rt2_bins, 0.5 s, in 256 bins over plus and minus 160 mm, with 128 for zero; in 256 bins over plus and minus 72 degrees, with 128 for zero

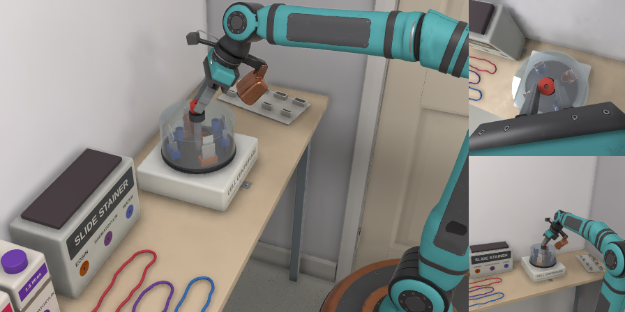R 623 -130 209, 48 15 -87, 30 -95 0, 29. Camera 343 1014 943, 14 -79 -60, -99 -17 0

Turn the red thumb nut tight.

0 128 128 128 127 129 128 152
